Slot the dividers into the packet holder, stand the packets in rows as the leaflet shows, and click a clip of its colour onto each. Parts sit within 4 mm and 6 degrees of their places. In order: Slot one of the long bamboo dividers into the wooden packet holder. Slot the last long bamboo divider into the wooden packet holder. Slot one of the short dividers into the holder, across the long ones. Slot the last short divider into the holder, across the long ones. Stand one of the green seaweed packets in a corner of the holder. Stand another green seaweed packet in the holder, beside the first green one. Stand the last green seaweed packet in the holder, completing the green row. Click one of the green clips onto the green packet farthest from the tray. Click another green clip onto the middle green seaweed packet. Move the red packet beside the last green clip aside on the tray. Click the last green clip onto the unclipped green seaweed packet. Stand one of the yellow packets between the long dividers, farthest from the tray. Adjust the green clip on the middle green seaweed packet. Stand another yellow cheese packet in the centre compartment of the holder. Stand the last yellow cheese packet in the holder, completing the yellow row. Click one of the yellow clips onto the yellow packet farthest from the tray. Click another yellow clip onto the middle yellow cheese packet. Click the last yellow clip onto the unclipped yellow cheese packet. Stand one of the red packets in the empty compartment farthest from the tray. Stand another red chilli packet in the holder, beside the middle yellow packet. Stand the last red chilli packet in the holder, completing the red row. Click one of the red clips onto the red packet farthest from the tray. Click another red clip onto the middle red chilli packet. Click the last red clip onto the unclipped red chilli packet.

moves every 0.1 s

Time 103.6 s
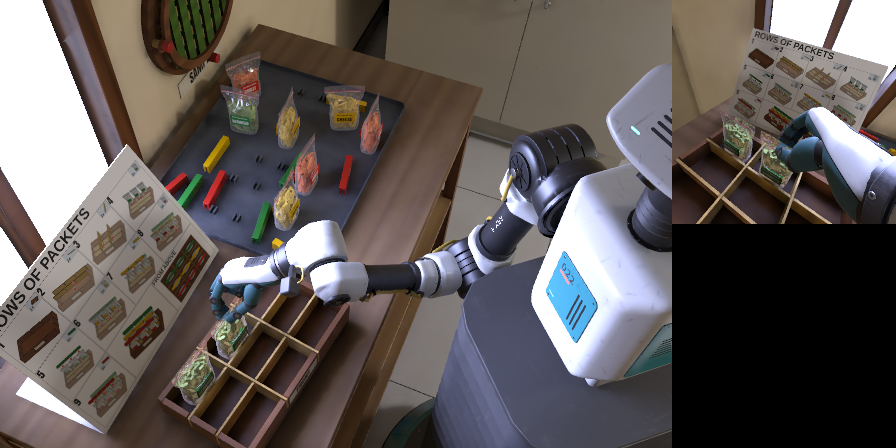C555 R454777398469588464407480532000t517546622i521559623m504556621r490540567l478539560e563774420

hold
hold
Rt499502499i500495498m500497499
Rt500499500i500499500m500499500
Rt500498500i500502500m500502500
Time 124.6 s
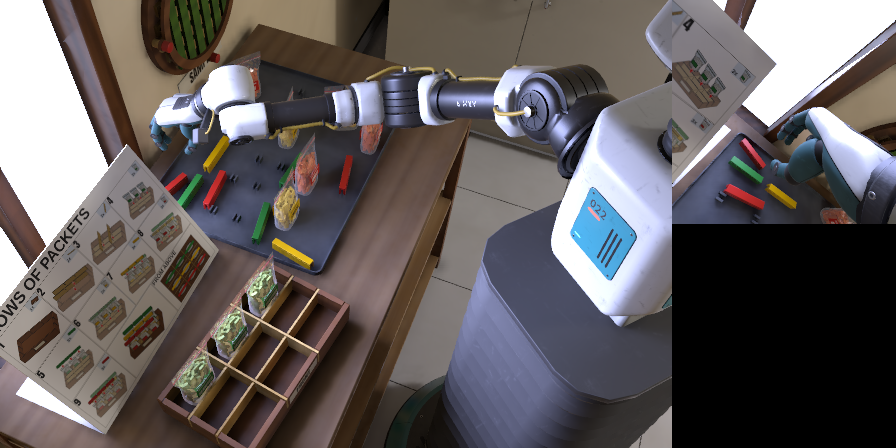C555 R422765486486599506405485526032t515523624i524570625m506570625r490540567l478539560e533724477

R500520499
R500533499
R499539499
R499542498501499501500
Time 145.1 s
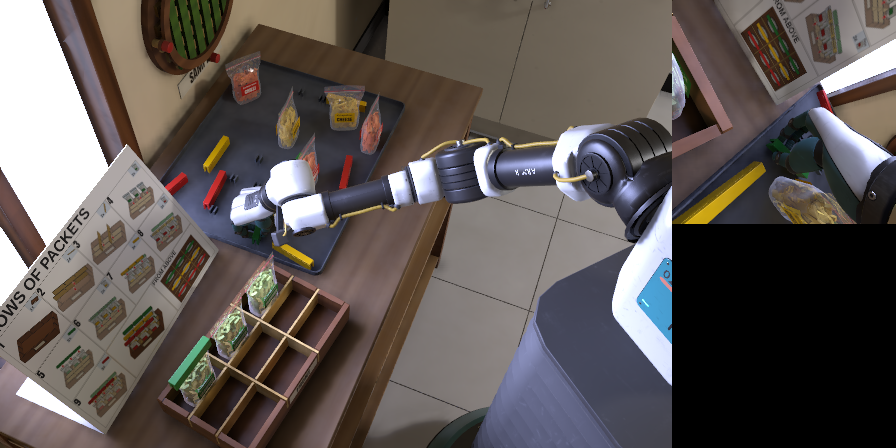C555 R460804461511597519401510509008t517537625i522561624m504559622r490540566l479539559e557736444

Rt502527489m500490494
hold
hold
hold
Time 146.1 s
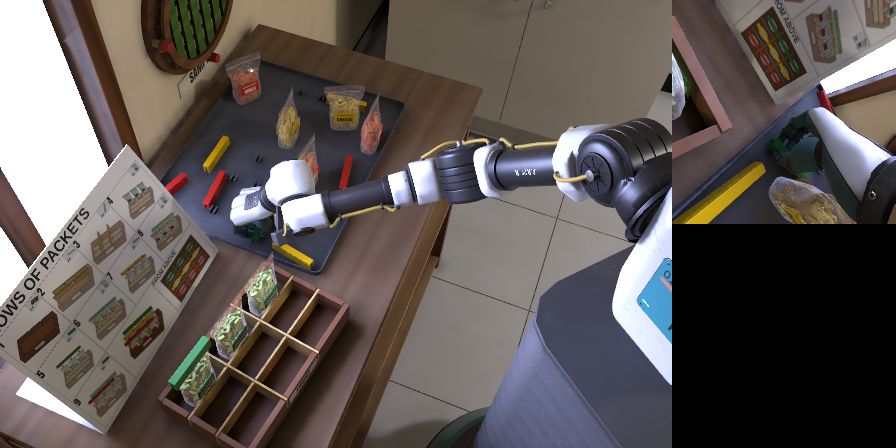C555 R460804461511597519401510509008t517537625i522562624m503559622r490540566l479539559e557736444

R500488499
R500476499
R501461500
R501453498
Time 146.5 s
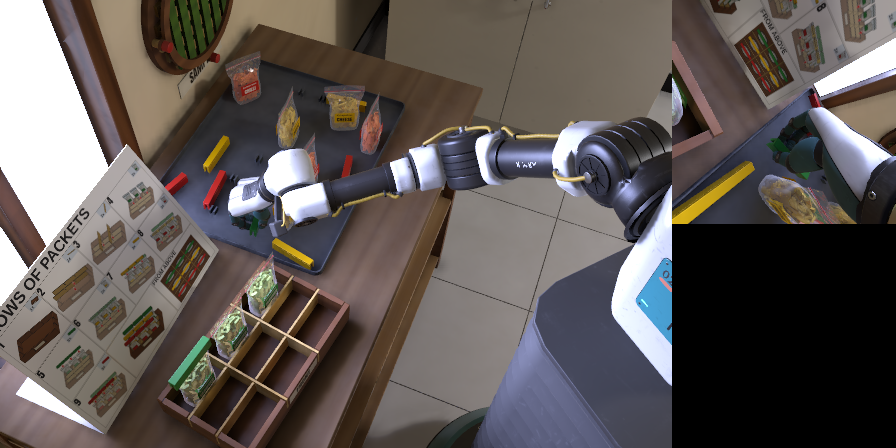C555 R460794461511597519401510509008t517537625i522562624m503559622r490540566l479539559e558733449

R500447491500501500500
R498448482500502499500
R496455469500504499500
R493464457499506498500
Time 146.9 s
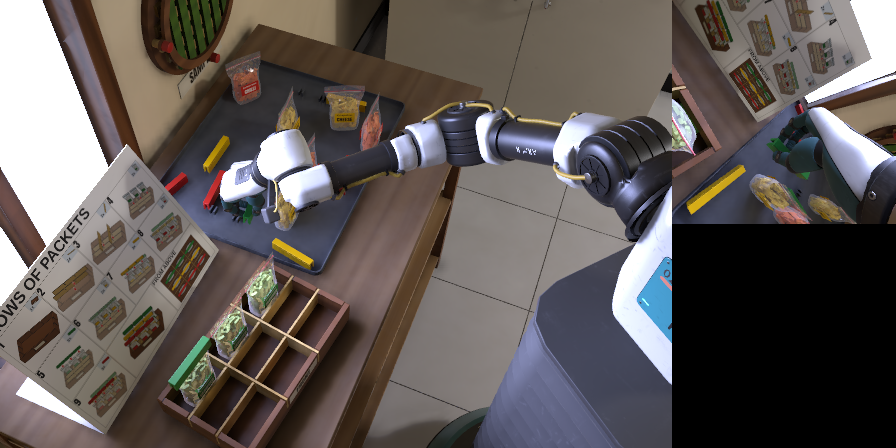C555 R458776453512597519401510513008t517537625i522562624m503559622r490540566l479539559e557725456

R492474447499507498500
R491480444499507498500
R491483443499507498500
R491484443499507498500
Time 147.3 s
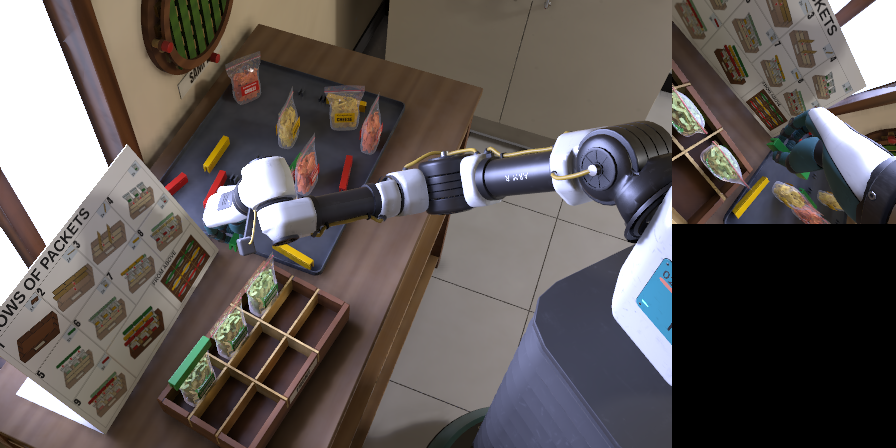C555 R455768431516597515403513522008t517537625i522562624m503559622r490540566l479539559e549735437

R492485444500507498500
R492485444500507498500
R493484445499507498500
R493484445499507498500
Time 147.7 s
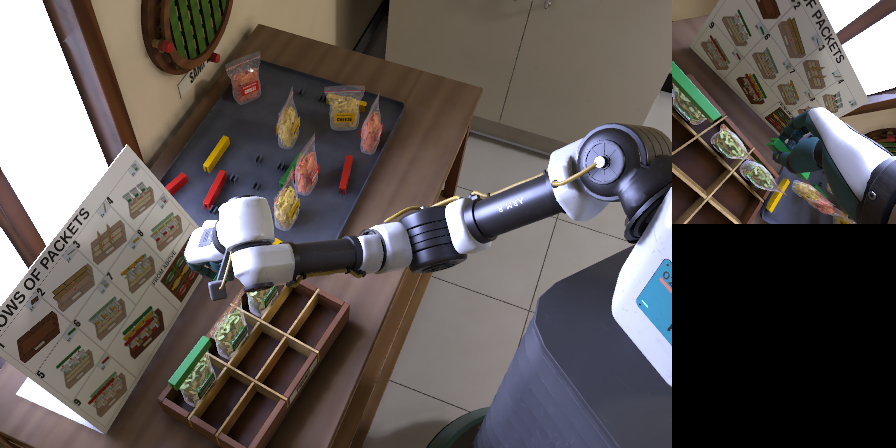C555 R451762408521597512407516532008t517537625i522562624m503559622r490540566l479539559e540738411

R493486448499507499500
R493490452499506499500
R496503468500504499500
R499515484
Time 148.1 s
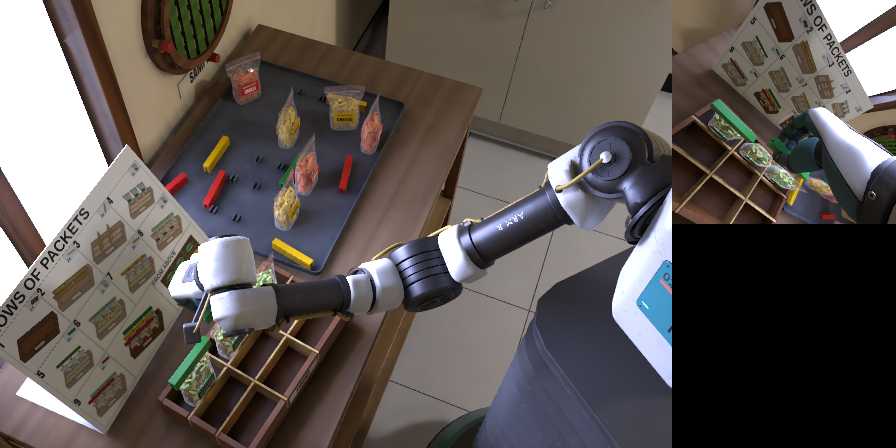C555 R448760392523597510409517538008t517537625i522562624m503559622r490540566l479539559e535734392

R502515496500501500500
hold
hold
hold
hold
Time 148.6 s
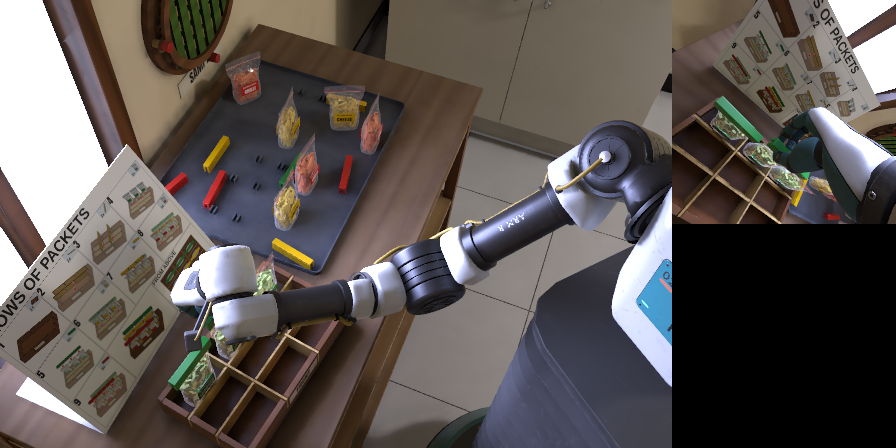C555 R449764392523597510410518539008t517537625i522562624m503559622r490540566l479539559e536735392

R501501499499496500500
R500505500498494500500
R501508501498495500500
R502509501
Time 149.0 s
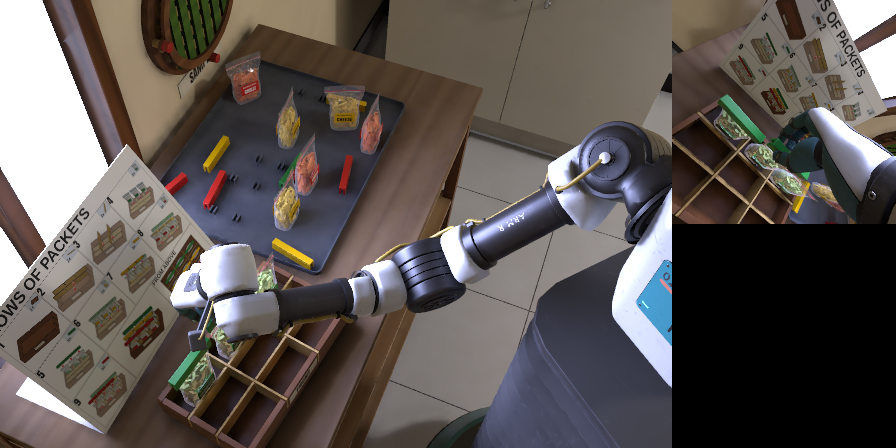C555 R448766391523597509408518534008t517537625i522562624m503559622r490540566l479539559e536736393

R502509500
R501509499
R501510499
R501510499
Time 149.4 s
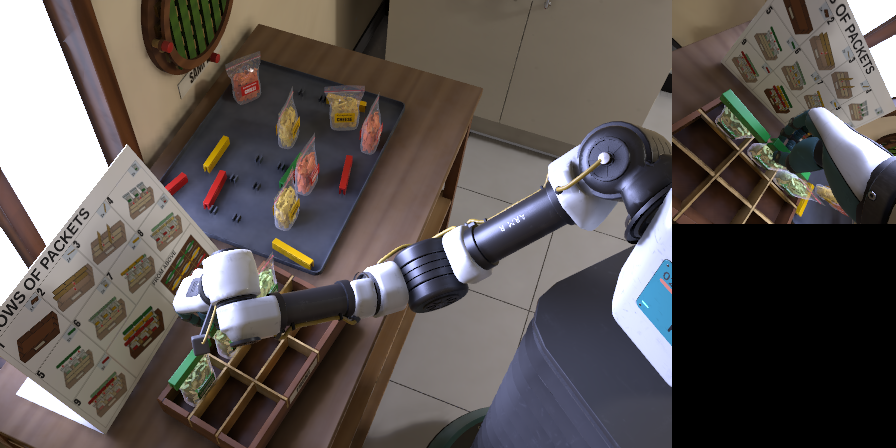C555 R448771392523597509407519533008t517537625i522562624m503559622r490540566l479539559e537737393

R502506499
hold
hold
R501499500
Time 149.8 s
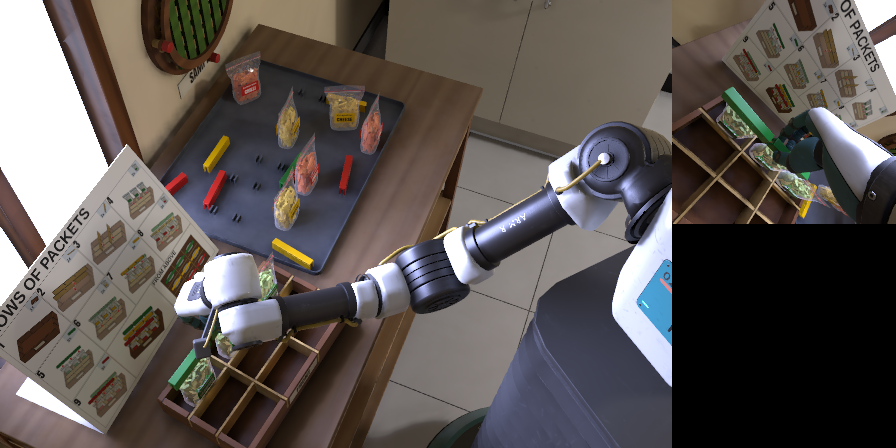C555 R448773391523597509407519533008t517537625i522562624m503559622r490540566l479539559e538738393

hold
Rt501514496i500494498m501495498
Rt501500500i500500501m500499500
Rt500498500i500502500m500502500
Rt500496499i500504500m499504500
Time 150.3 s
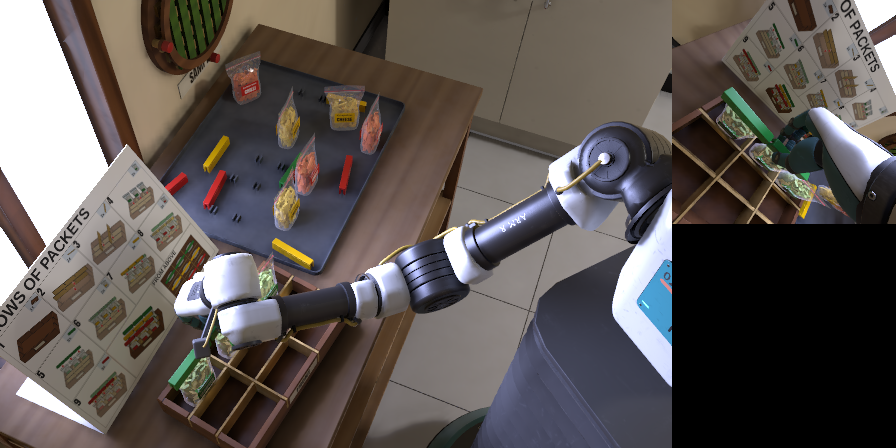C555 R448773392523597509407519533011t518535626i522563624m503559622r490540566l479539559e538737393

Rt499486499i500512500m500512501
Rt498485499i501513501m501512503
R504497503501500501500t498491499i501507501m502507502
R508497508503502503500i501498501m503500502
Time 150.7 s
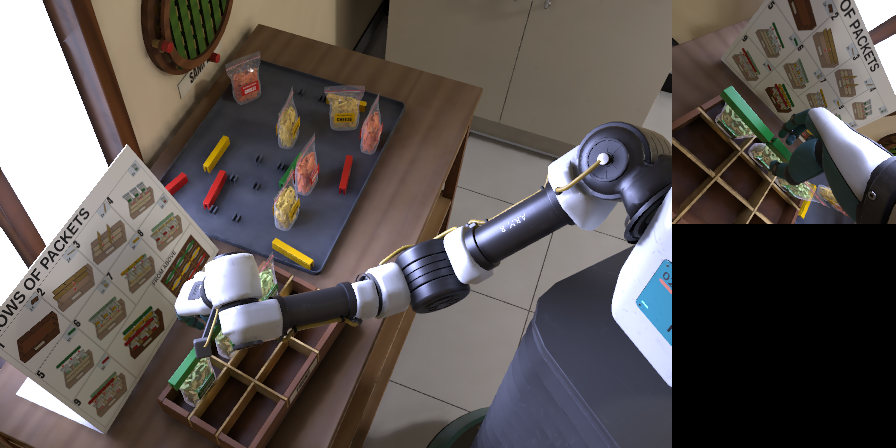C555 R449773392522597510407518533036t516522624i523575625m504571624r490540566l479539559e538738394

R510498513505503505500t499501500i501495500m502499501
R511498514505503506500
R509498512504503504500
hold
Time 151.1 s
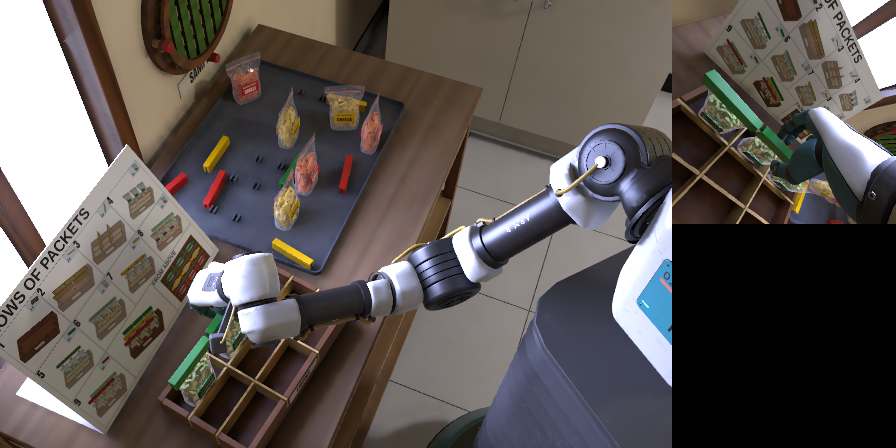C555 R452773398516598515408510538033t515522624i524571625m506570625r490540566l479539559e543742397

hold
R501498499
hold
Rt501508500i497494501m498493500
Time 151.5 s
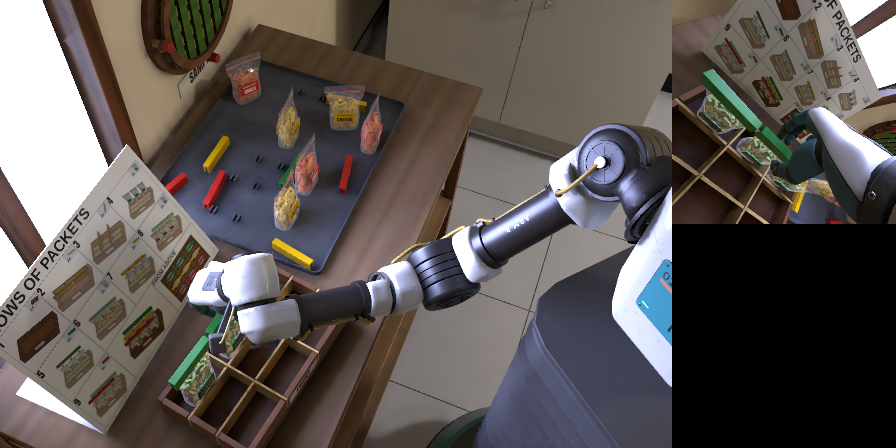C555 R452773398517597515408510538032t515523625i524571625m506570625r490540566l479539559e543742397

Rt502518498i498490498m498488496
Rt502519498i499488497m499488495
Rt502519497i500488496m500488495
Rt502519495i499490497m500490496
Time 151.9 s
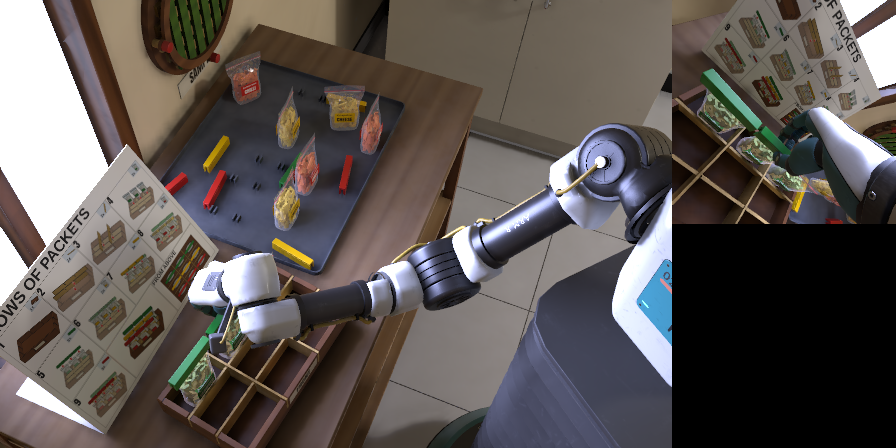C555 R452773398517597515408510538009t517536625i522561624m504559622r490540566l479539559e543742397

Rt502523493i499490497m500490496
Rt502526490i499490497
Rt501526489i499489496m501490495
hold
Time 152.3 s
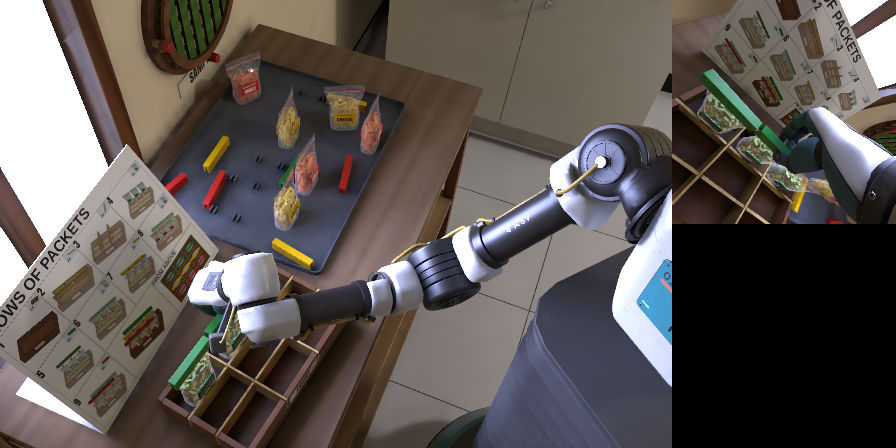C555 R452773398517597515408510538008t517538625i522562624m503559623r490540566l479539559e543742397

hold
R501507500499500501500
R502514500
R503514500499500500500
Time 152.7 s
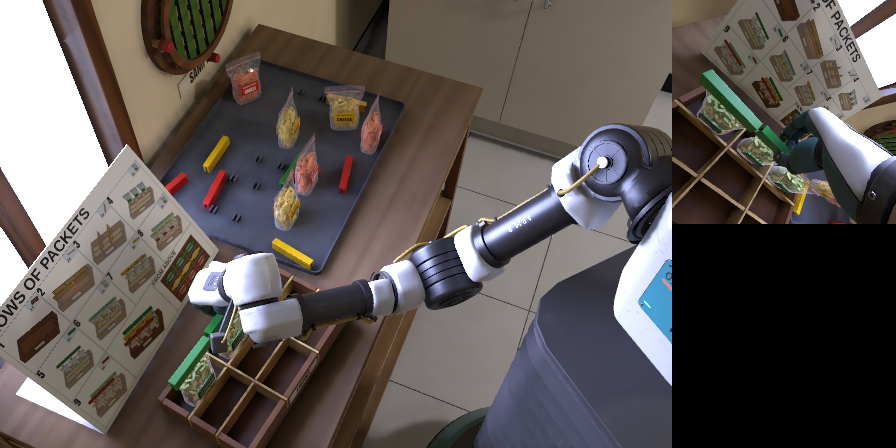C555 R452774398515598514408508538007t516538625i521561624m504559622r490540566l479539559e543743398

hold
R501512499
R501511499
R502505498
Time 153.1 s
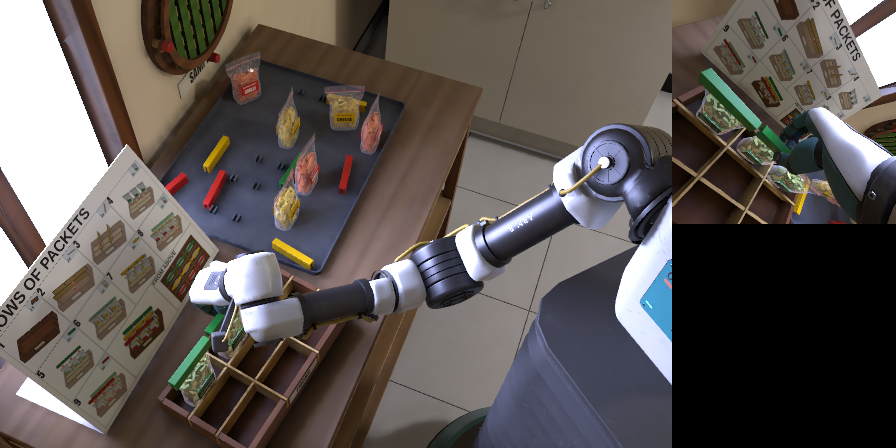C555 R452774398515598514408509538007t516537625i521561624m504559622r490540566l479539559e543743398

R502497498
R501490499
R501484499
R501485498500500500500
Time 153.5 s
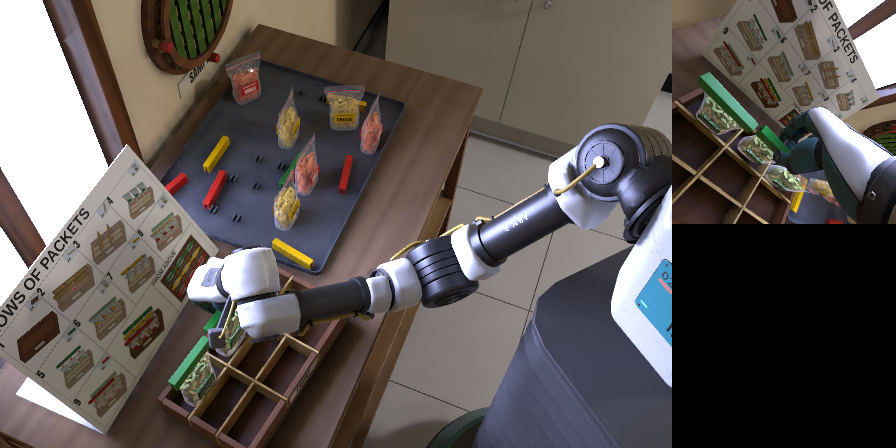C555 R452771398516598514408510538008t517537625i521562624m504559622r490540566l479539559e543742398

R503491498
hold
R502498500
hold
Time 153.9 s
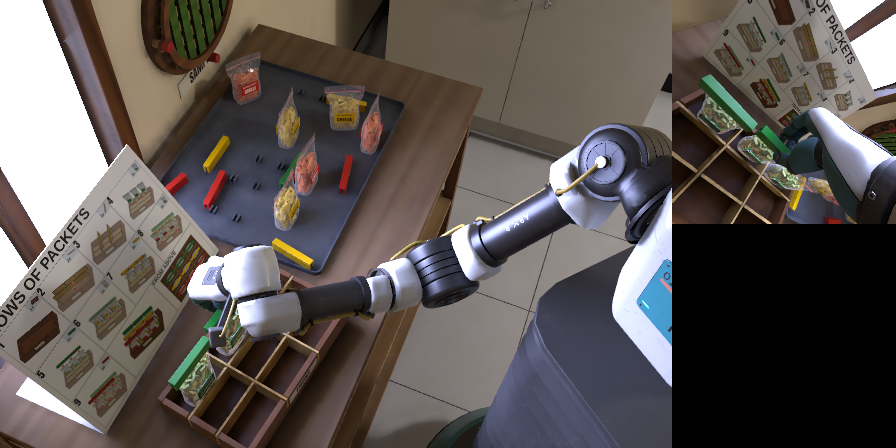C555 R452770398517598514408510538008t517537625i521562624m504559622r490540566l479539559e543742398

hold
hold
R501500500499500499500
R502502500498500497500
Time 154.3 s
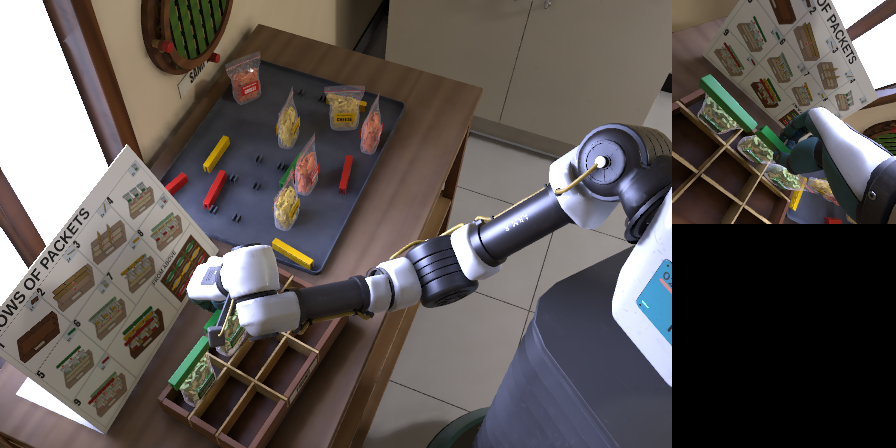C555 R452770398518598513408512538008t517537625i521562624m504559622r490540566l479539559e542742398

R502504500498501496500
R501504500499501497500
R501505500499501498500
R501505499
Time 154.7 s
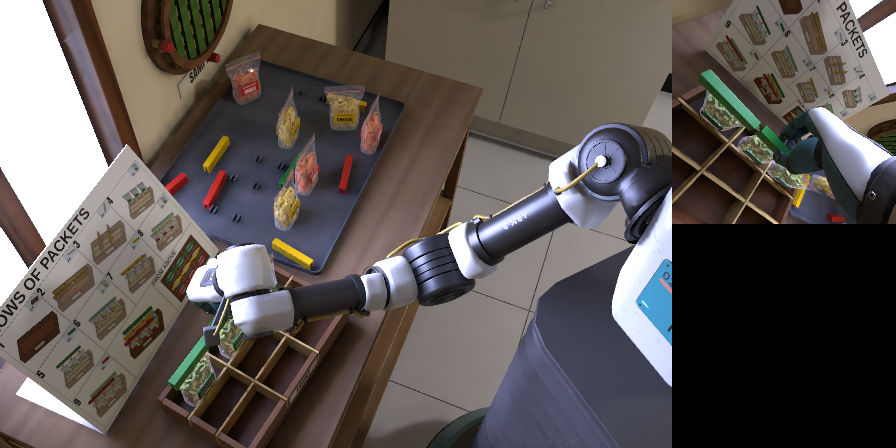C555 R452773398522597511409516539008t517537625i521562624m504559622r490540566l479539559e541741398

R502503499
hold
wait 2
Rt501520492i500492497m501492496
Rt500507498i500497499m500497499
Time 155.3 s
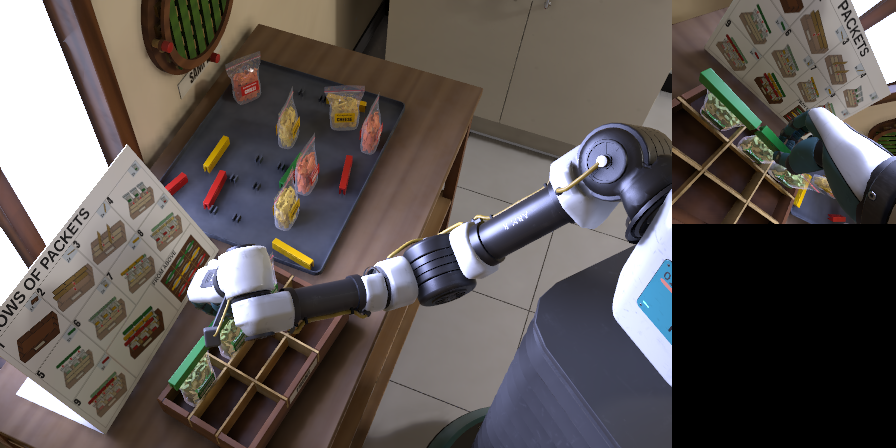C555 R453773398522597511409516539008t517537625i522562624m504559622r490540566l479539559e541741398

Rt500499500i500501500m500501500
Rt500497500i500503500m499503500
Rt500496499i500505500m499505500
Rt499487499i501512501m501512502
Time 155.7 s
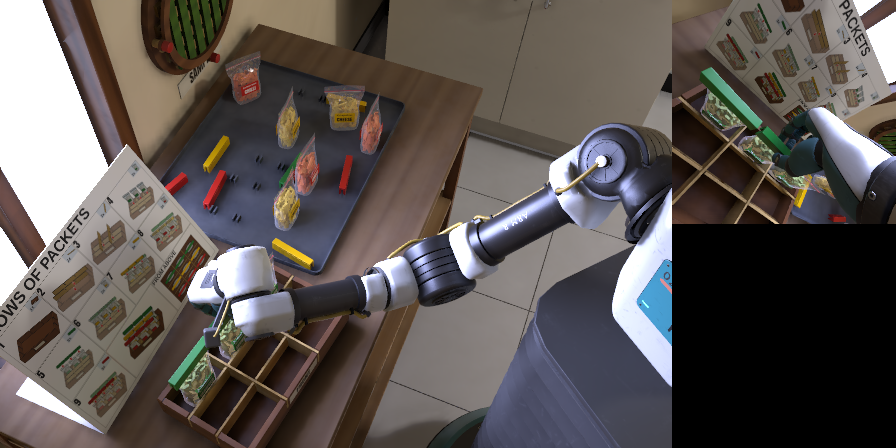C555 R453774398522597510409516539016t517533625i522566624m503563622r490540566l479539559e541741398

Rt499489499i501509501m502509502
R501498500t499493500i502502501m503503502
Ri501497500m502499501
Ri501496500m501499501
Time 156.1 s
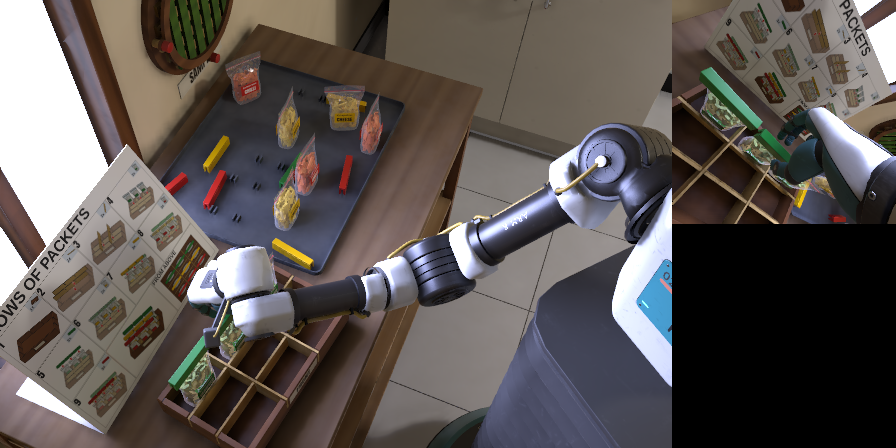C555 R452774398522597510409516539031t516524624i523570625m506569625r490540566l479539559e541741398

hold
Ri500500501
R501496499
R502487499
R502476499500499501500
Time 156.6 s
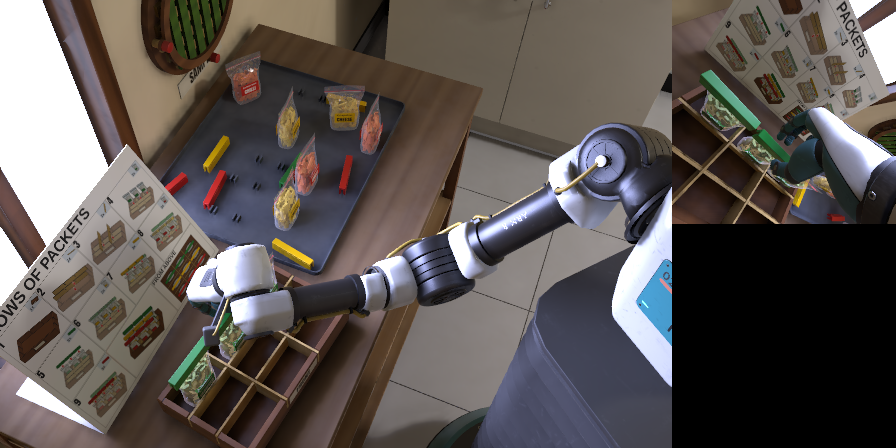C555 R452773398522597510409516539031t516524624i523570626m506569625r490540566l479539559e541741398

R504469498499496502500
R508469495498492502500
R512480492497487503500
R514491491497484504500
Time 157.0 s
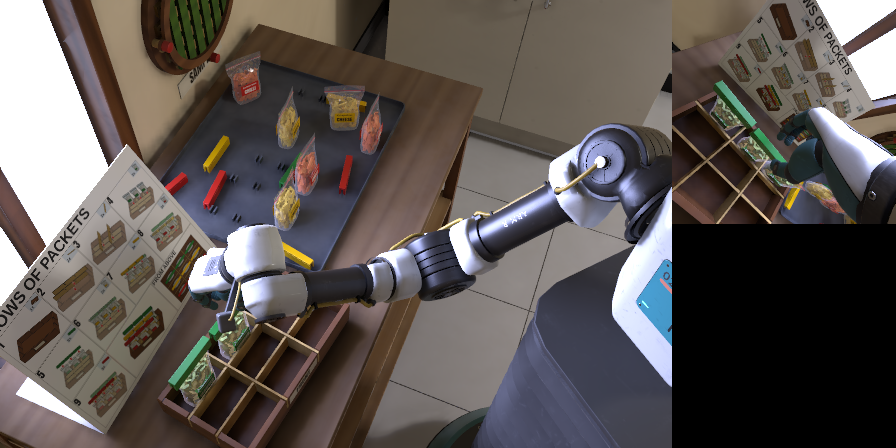C555 R454762396517598510405514529031t516524624i523570626m506569625r490540566l479539559e542741401

R516498490496482505500
R515498490495482505500
R515498490494482504500
R515498490494483503500
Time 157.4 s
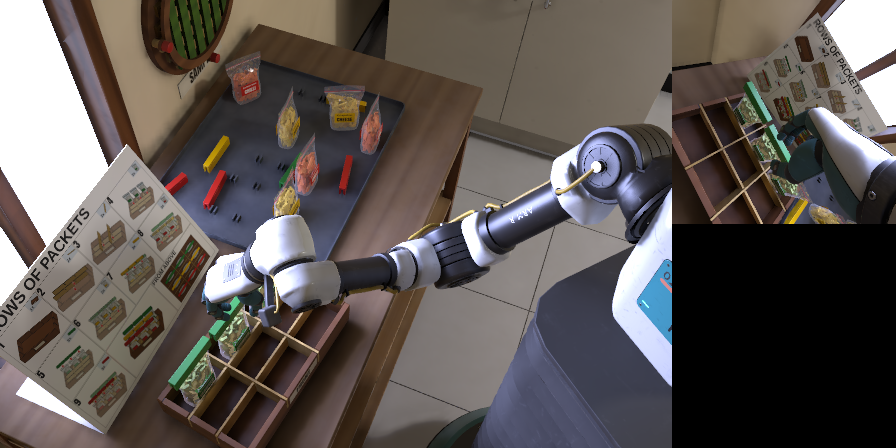C555 R461762392508599507400508500031t516524624i523570626m506569625r490540566l479539559e549746409

R515498490494484503500
R513498491495485503500
R510498493496487502500
R508499495496490501500
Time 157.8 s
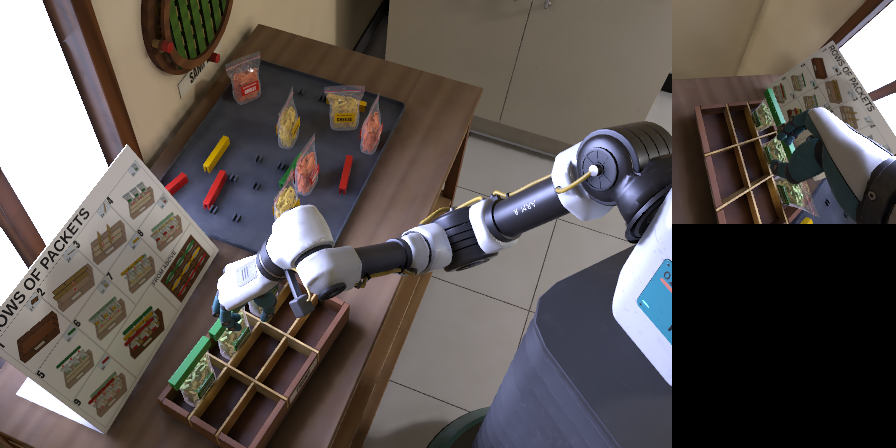C555 R465762388504600502402504480031t516524624i523570626m506569625r490540566l479539559e554747418

R505499497
R503498498499498500500
hold
hold
hold
